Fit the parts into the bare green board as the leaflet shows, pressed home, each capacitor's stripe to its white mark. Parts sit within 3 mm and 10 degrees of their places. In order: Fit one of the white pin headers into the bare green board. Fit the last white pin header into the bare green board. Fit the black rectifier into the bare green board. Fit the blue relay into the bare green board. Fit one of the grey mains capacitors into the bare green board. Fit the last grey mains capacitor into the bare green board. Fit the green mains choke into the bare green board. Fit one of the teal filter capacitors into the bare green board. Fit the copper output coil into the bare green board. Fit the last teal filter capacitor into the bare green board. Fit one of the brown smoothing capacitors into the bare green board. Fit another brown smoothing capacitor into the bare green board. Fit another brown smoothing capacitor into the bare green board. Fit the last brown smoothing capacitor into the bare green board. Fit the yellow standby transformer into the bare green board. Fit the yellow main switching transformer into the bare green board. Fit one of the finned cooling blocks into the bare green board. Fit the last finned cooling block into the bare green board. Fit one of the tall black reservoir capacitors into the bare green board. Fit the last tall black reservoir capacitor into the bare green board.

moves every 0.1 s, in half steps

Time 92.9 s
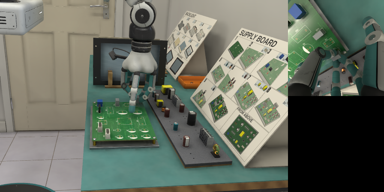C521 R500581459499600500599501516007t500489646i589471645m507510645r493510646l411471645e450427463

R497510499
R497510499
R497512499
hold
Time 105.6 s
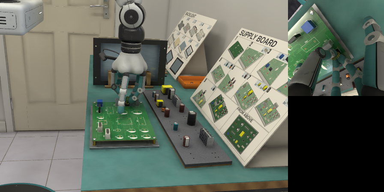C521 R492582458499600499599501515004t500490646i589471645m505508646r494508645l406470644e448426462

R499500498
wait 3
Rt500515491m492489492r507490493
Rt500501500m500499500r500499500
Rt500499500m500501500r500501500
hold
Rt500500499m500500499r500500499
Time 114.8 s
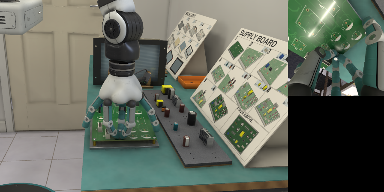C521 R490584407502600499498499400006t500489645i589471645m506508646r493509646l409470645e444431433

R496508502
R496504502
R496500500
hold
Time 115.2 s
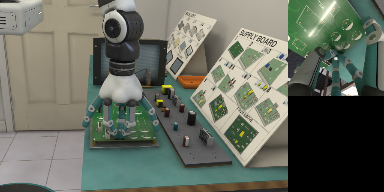C521 R490583407501600499498499400006t500489645i589471645m506509646r493509646l409470645e444431433

R496500502
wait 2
R498512501t500524482m486481483r514481483
R496522502t500526481m485480482r515480483
R496528502r515480483
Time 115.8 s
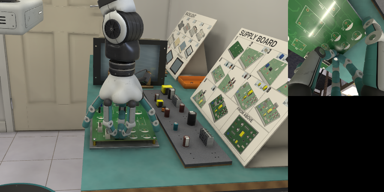C521 R490584407502600499498499400005t500489645i589471645m506508645r493509645l409470645e444431433

R496532502t500526481
hold
hold
R496520500
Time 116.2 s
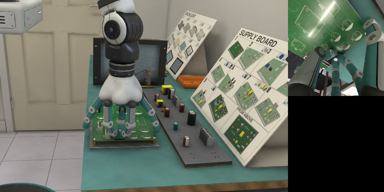C521 R491584407502600498498498400005t500489645i589471645m506508645r493509645l409470645e445432433

R496510500
R496504500
R496500500
hold
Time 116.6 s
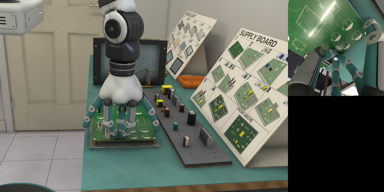C521 R491583407501600499498499400006t500489645i589471645m506508645r493509646l409470645e444431433

hold
Rt500520486m489484488r512485488
Rt500507496m496494496r504494496
Rt500499500m500501500r499500500
R496502502
Rm500501500r500501500
Rt500500499r500501499
Rt500499499m500501499r499501499
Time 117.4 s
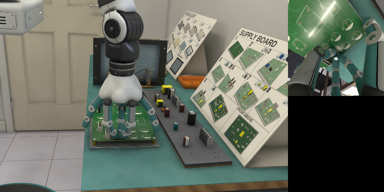C521 R490583407501600499498499400010t500487646i589471645m507510646r492511646l409470645e444431433

Rm500501499
R498498501t500499500
R498482501t500498500m501501499r499501500
R502466505500494500500t500499500
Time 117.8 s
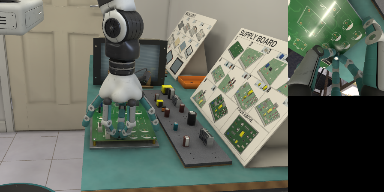C521 R490582407501600499498499400013t500485645i589471645m508512645r491511645l409470645e443430434

R515466528500474500500m501500500
R531476554500450500500t500499501i509497495m501502501r499501501l492497495
R543488571500430500500t500498501i516495491m501502501r499502501l487496492
R544496574500420500500m501502501l484495489
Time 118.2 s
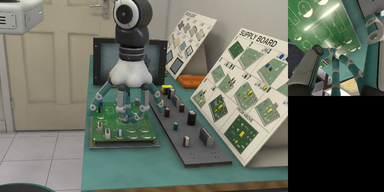C521 R495577415501600499523499403015t500484646i593470643m509512645r490512646l406469643e444427441

R541500571501416502500i512496492l488496491
R539502566501414502500i510497492m501501501l490497492
R538502564502414499500
R539502566502414499500i505498495
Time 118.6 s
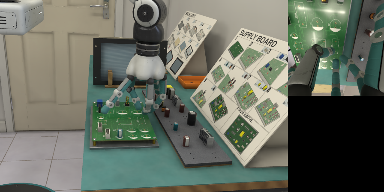C521 R506577431501600500581499441018t500483646i610465632m510514646r490514646l389464631e448428448

R539500568500414500500l499500499
R540500570500414500500
R540502570500422500500
R539508566500434500500l498499498
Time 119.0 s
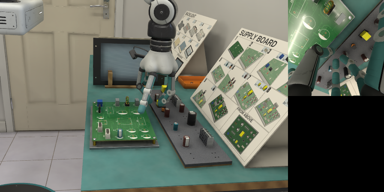C521 R514576444500600500600500493019t500483646i612463629m510514647r490514646l389464631e452430456

R528516547500456500500i501500500l497499497
R513524523502478499500
R503518507
hold
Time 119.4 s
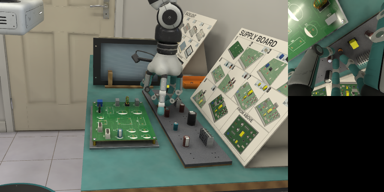C521 R519580453500600500598500521019t500483646i613463629m510514647r490514646l388464630e456434460

hold
hold
R503510507
R511518515
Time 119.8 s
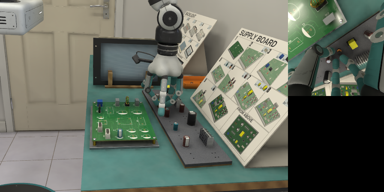C521 R520581454500600500598500520019t500483646i613463629m510514647r490514646l388464630e456435460

R508524514
R502524505
R498520501500500500500
R497512499
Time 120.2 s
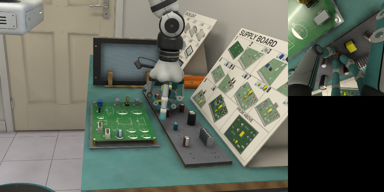C521 R521586456500600500598500520019t500483646i613463629m510514647r490514646l389464630e459438461

hold
R497502499
Rt500501500m499498500r501499500l499500499
Rt500504500m497496500r503497500
Rm497496500
Rt500504500m497495500r503496500l498499498
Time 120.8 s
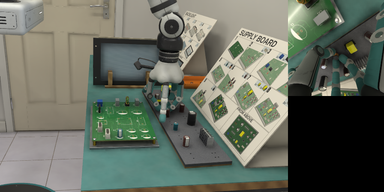C521 R521586456500600500598500520013t500486646i613463629m508512647r491512646l390464631e460439461

Rt500504500m497495499r503496500
R497500499t500499500m499499499r500499500
Rt500507495i498500501m495494495r504494495l500500499
Rt500515490i496501504m491488491r508489491l503501503
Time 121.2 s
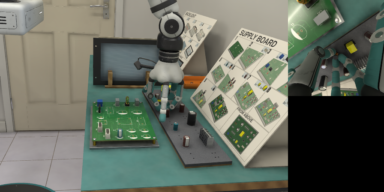C521 R521586456500600500598500520010t500486646i612464630m507510647r492510647l389464631e460439461

R497498499t500521486i494502505m489485488r511486488l506502505
R497484499i494502505l506502505
R493468494t500519488i494502505l506502505
R481456478i494502505m489486489l506502505
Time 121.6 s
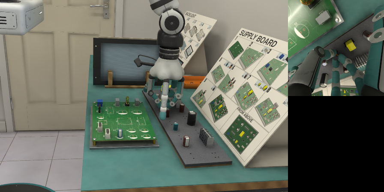C521 R521583455500600500598500520007t500488645i606465635m507509646r493509646l396466637e458436461

R466450458500502500500i494502504
R447462436i494502504
R434478422502502499500i494502504
R430492413502504499500i493502504
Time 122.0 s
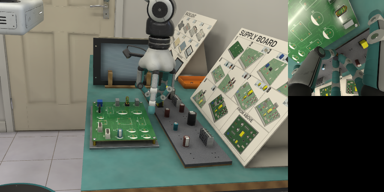C521 R511575443501600501598499519007t500488645i599468640m507509646r493509646l400467640e449428455

R429498411
R428502414500504500500
R429504416i496502502
R436512426500502500500
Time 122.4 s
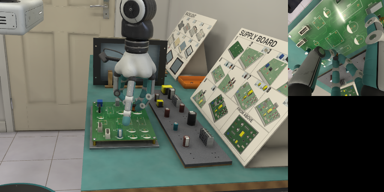C521 R496575425501600501599499517007t500488645i593470643m507509646r493509646l400467640e443424444

R448520438500502500500i496502502
R467528460
R483532481
R491522495
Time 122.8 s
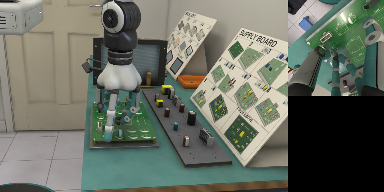C521 R488580415501600502599499516007t500488645i590471645m506509646r493509646l400467640e442427438

hold
hold
R498500501
hold
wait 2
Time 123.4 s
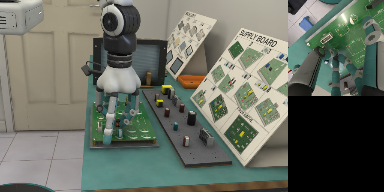C521 R488581415501600501599499516007t500488645i589471645m507509646r493509646l400467640e443427437

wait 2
R498504501
R499510503
R499512503
R498510501
